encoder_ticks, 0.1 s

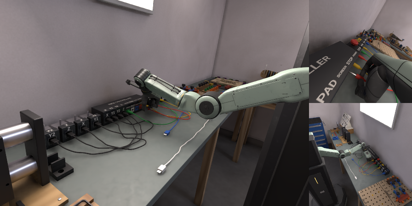R joints 86 53 52 -40 -98 87, 0 -735 19, -3 -12 -99, -100 -3 4, 0, tips 22 43 127, 24 69 130, 8 54 75, -14 52 68. Torso joints 468. Base. Camera 831 -130 425, -78 -53 -33, -58 81 9
3024,2652,2637,1595,937,3033,0,22,43,127,24,69,130,8,54,75,-14,52,68,468,0,0,2048

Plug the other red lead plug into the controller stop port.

3024,2656,2628,1596,942,3035,0,23,52,123,26,61,126,8,54,76,-14,52,68,468,0,0,2048
